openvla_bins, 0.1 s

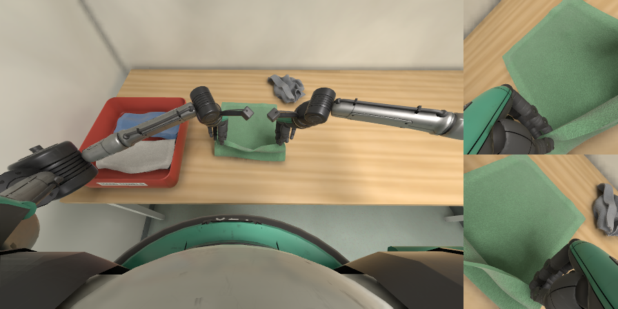R 178 -49 570, 1 70 72, -13 -71 69, 0, tips 14 42 125, 21 49 125, 4 52 126, -13 47 122, -28 49 110. L -34 -57 575, 0 69 73, -14 72 -68, 2, tips 15 -34 125, 21 -50 126, 3 -51 125, -13 -47 122, -27 -49 109. Base. Head 0 57. Camera 1354, 0 -49 -87

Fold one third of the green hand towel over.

128 121 135 123 128 128 0 128 128 128 128 128 128 128 128 128 128 128 128 128 128 128 128 122 134 123 129 128 0 128 128 128 128 128 128 128 128 128 128 128 128 128 128 128 128 128 128 128 128
